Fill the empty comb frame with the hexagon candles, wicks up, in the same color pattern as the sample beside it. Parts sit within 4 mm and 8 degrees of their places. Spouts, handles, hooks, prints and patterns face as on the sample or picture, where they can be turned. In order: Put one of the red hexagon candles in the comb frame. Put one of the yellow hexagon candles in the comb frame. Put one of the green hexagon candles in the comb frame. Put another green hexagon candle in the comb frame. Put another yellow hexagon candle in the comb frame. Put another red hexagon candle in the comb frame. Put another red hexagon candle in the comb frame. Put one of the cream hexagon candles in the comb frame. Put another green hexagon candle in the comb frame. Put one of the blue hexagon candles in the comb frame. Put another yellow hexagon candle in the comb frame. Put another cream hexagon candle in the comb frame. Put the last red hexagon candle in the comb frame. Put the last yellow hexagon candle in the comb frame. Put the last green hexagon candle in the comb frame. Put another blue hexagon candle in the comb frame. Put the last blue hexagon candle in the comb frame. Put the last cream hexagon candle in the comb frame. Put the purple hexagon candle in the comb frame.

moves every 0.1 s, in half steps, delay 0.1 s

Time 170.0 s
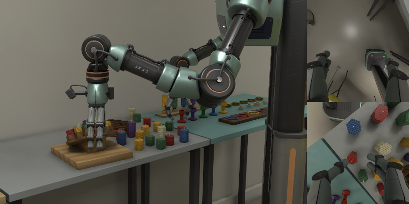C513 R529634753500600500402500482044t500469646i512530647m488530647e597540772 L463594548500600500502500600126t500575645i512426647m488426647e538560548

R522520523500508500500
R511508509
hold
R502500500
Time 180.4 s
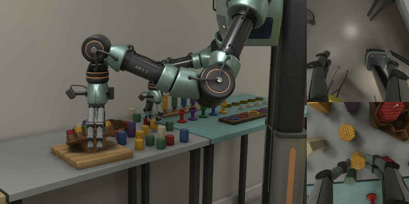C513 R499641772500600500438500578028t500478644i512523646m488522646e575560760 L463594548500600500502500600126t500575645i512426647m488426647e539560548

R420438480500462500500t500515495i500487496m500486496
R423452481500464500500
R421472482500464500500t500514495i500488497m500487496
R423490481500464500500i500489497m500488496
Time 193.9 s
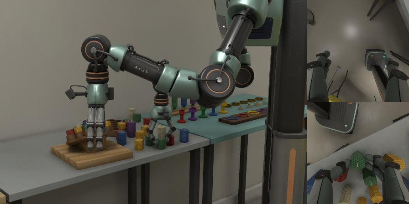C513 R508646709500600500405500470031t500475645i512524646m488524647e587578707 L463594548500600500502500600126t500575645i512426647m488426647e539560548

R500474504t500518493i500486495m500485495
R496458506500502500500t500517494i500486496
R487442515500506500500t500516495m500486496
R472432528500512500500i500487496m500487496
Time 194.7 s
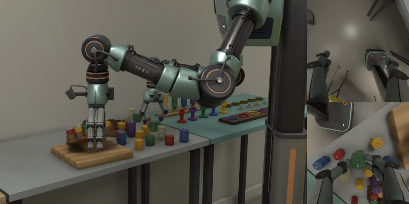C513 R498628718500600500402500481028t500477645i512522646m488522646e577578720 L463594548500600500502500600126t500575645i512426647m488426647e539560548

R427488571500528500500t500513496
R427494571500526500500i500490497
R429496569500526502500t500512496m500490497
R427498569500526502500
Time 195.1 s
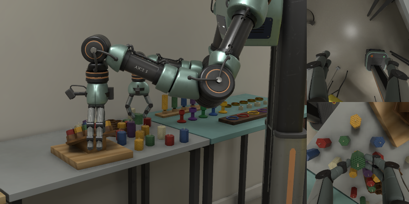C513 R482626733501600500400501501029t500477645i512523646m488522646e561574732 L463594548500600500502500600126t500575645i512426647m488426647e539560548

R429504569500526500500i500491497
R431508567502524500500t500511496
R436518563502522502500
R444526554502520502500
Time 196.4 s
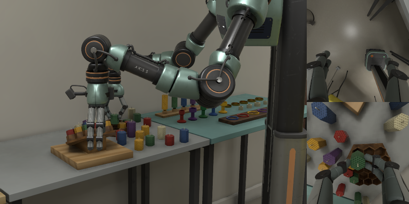C513 R456632757500600500405500531029t500477645i512523646m488522646e533562738 L463594548500600500502500600126t500575645i512426647m488426647e539560548

R502504502500498500500
R502510502500496500500
R502518500
R504524500
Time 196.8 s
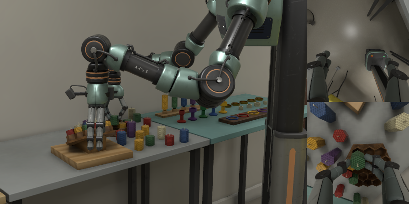C513 R456634757500600500404500530029t500477645i512523646m488522646e533561738 L463594548500600500502500600126t500575645i512426647m488426647e539560548

R504524500
R502524500
R502524500
R502524500
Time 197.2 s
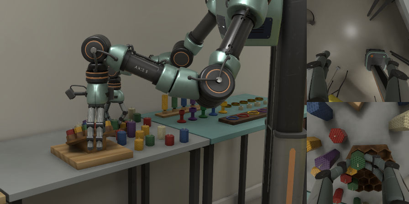C513 R456640757500600500404500529029t500477645i512523646m488522646e531561736 L463594548500600500502500600126t500575645i512426647m488426647e539560548

R502520500
R502514500
R502506500
hold
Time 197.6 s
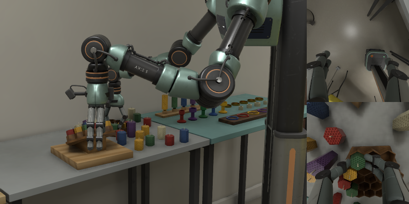C513 R456644757500600500404500530029t500477645i512522646m488522646e529560735 L463594548500600500502500600126t500575645i512426647m488426647e539560548

hold
Rt500506498i500495499m500495499
Rt500499500i500499500m500499500
R502494500t500498500i500502500m500501500
R504488500t500498500i500503500m500503500
R508474493t500497500i500504500m500504500
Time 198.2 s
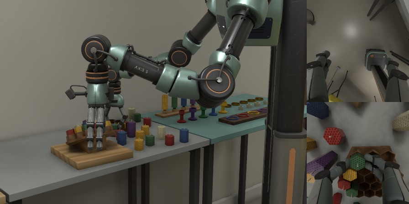C513 R456644757500600500404500529031t500475645i512523646m488523647e529560735 L463594548500600500502500600126t500575645i512426647m488426647e539560548

R513458481t500495500i500505500m500506500
R527452458500498500500t500496500
R538456435i500503500
R548470416500496500500
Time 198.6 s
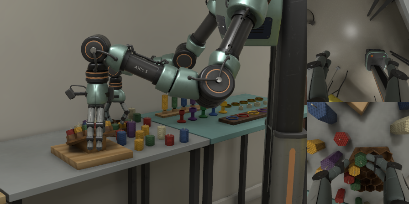C513 R459637753500600500404500529041t500470645i512528646m488528647e536564736 L463594548500600500502500600126t500575645i512426647m488426647e539560548

R552484408500496500500
R555496404500496498500
R555498402498496498500
R554500406498496500500
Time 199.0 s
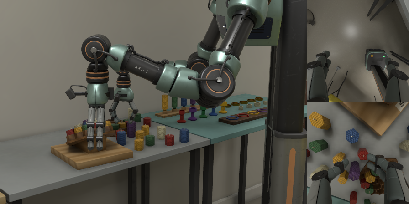C513 R469633734500600501404500526043t500469645i512529646m488530647e549573728 L463594548500600500502500600126t500575645i512426647m488426647e539560548

R554502406500494500500
R552510410
R545516421500496500500
R536522439
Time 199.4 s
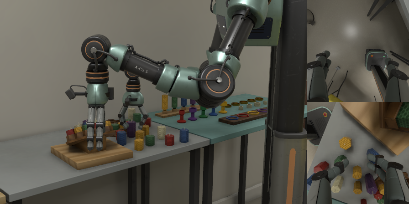C513 R479633717500600500403500523043t500469645i512530646m488530647e560578713 L463594548500600500502500600126t500575645i512426647m488426647e539560548

R523520462
R511512485
R506506496
hold
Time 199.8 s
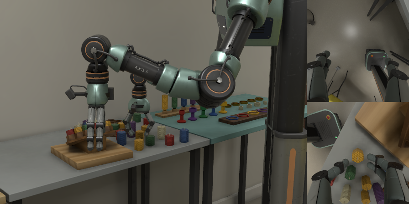C513 R485638705500600500402499522043t500469645i512530646m488530647e565578704 L463594548500600500502500600126t500575645i512426647m488426647e539560548

hold
hold
R502506502
R502514502m500499500
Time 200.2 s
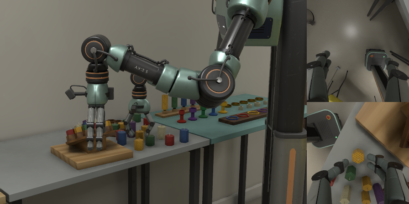C513 R485638705500600500402500522043t500469645i512530646m488530647e565578703 L463594548500600500502500600126t500575645i512426647m488426647e539560548

R500526502t500504499i500497499m500496499
R500532504500502500500t500503500i500497500m500496500
R502528504t500504500i500496500m500495500
R502520502t500503501i500496501m500496500
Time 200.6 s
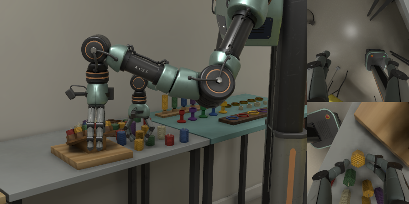C513 R485643705500600500403500523039t500472645i512528646m488527646e565578704 L463594548500600500502500600126t500575645i512426647m488426647e539560548

Rt500504501i500496501m500496500
Rt500504500i500496500m500497500
R502494502t500509497i500493498m500493498
R500490504t500517494i500487496m500486496
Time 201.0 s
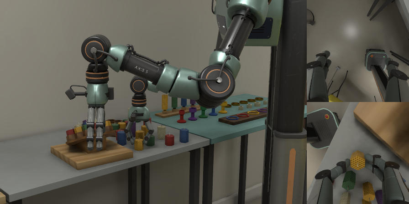C513 R485646705500600500403500523032t500475646i512524647m488524647e564578704 L463594548500600500502500600126t500575645i512426647m488426647e539560548

R497478514t500518493i500486495m500485495
R490464527t500517494i500487496
R479448548498502500500t500515495m500487496
R472440562498504500500t500514495i500489497
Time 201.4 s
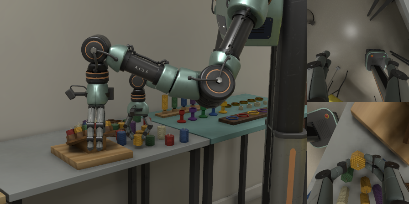C513 R484641709500600500403500523028t500477645i512523646m488522646e564578706 L463594548500600500502500600126t500575645i512426647m488426647e539560548

R467444572500504500500m500488497
R467454576t500513496i500490497
R473468568500502500500
R480482552500504500500
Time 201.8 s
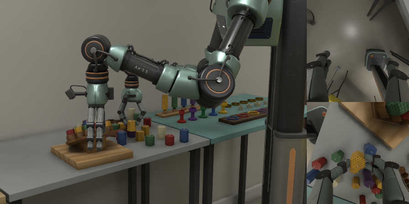C513 R476630724500600500403500525029t500477645i512523646m488522647e557576720 L463594548500600500502500600126t500575645i512426647m488426647e539560548

R486492531t500512496m500489497
R495496516i500491498
R500498504m500490497
hold
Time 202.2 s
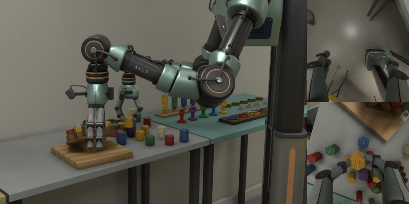C513 R474629730500600500404500527029t500477645i512523646m488522647e553574726 L463594548500600500502500600126t500575645i512426647m488426647e539560548

Rt500511497
Ri500492498
B501499500
Rt500510497m500491497 B508495500
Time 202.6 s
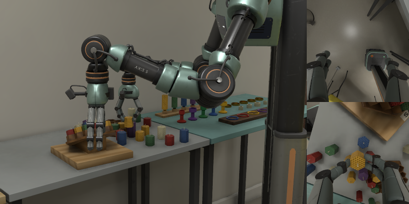C513 R474629730500600500404500527029t500476645i512523647m488522647e553574726 L463594548500600500502500600126t500575645i512426647m488426647e539560548

Ri500493498 B521488499
B534480498
R491506509 B543475498
B547472498
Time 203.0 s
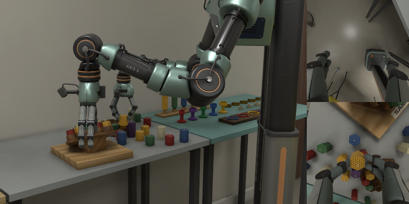C513 R468628734499600501404499527029t500476645i512523647m488522646e546574731 L457594552500600501502499600126t500575645i512426647m488426647e531560553

B544474498
B535479498
B521488499
hold
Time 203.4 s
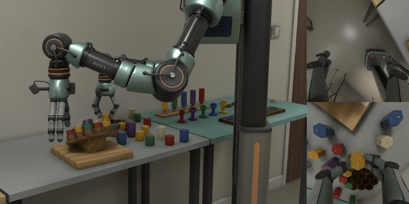C513 R446630749501600500404501528029t500476645i512523647m488522646e529574743 L433594567501600500503500600126t500575645i512426647m488426647e512560564

hold
hold
hold
hold
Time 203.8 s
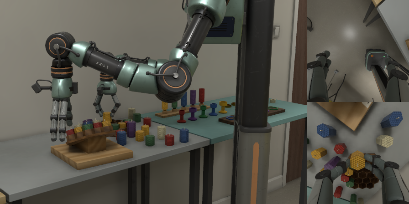C513 R449628747499600500404499528029t500476645i512523647m488522646e528574744 L437594565500600500503500600126t500575645i512426647m488426647e512560565

hold
hold
hold
hold
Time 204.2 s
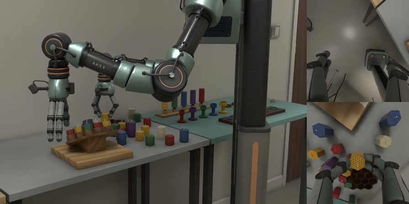C513 R447629748500600500404500528029t500476645i512523647m488522646e527574743 L434594566500600500503500600126t500575645i512426647m488426647e511560565

hold
R498498506
R491500519
R481500543500502500500
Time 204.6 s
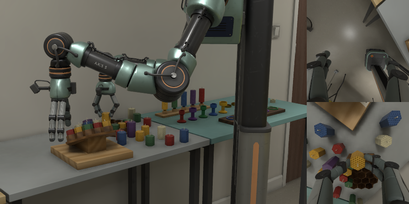C513 R447628748500600500404500528029t500476645i512523647m488522646e527574744 L435594565500600500503500600126t500575645i512426647m488426647e511560565

R473504568500504500500
R466514585500504500500
R462526591500504500500
R469530574
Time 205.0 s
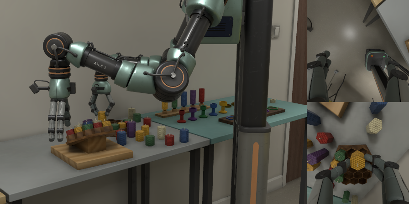C513 R442630760500600500404500530029t500476645i512523647m488522646e521570751 L435594566500600500503500600126t500575645i512426647m488426647e511560565

R480526552500502502500
R492514525500502502500
R499504508
hold
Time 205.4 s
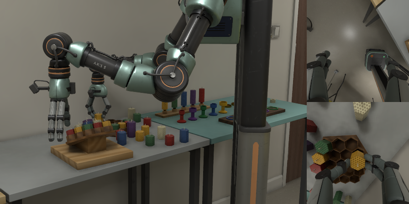C513 R436636772500600500405500532029t500476645i512523647m488522646e513565755 L435594566500600500503500600126t500575645i512426647m488426647e511560565

hold
hold
hold
R500500498500498500500
R500504498500494500500
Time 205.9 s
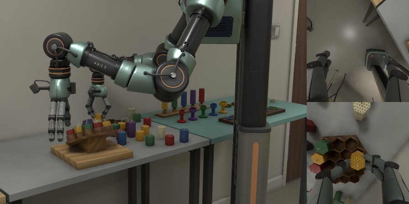C513 R436636772500600500405500532029t500476645i512523647m488522646e513565755 L435594566500600500503500600126t500575645i512426647m488426647e511560565

R502510500
R502516500
R502520500500498500500
R502522500
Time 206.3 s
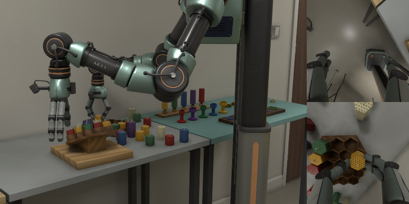C513 R436638772500600500404500529029t500476645i512523647m488522646e512565754 L435594566500600500503500600126t500575645i512426647m488426647e511560565

R504522500
R502520500
R502512500
R502506500
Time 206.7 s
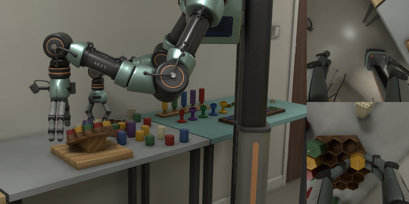C513 R436644772500600500404500528029t500476645i512523647m488522646e511565753 L435594566500600500503500600126t500575645i512426647m488426647e511560565

hold
hold
hold
Rt500508498i500495499m500493498
R502498500t500503499i500498499m500498499
